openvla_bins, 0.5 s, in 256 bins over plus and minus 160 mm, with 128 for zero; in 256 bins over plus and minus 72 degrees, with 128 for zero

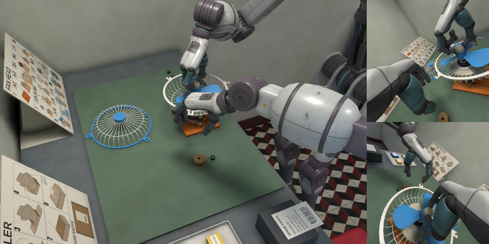R 40 -130 1123, 3 73 68, -61 56 -57, 12, tips 25 34 134, 26 78 136, 9 56 78. L 35 10 999, -17 66 73, 89 42 -17, 58, tips 21 -18 153, 34 -97 155, 9 -97 155. Base. Camera 844, -2 -73 -68

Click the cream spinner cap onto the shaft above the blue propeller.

128 134 134 128 128 128 0 129 135 125 130 123 124 128 128 129 128 128 128 128 128 128 125 128 128 128 128 128 128 128 128 128 128 128 128
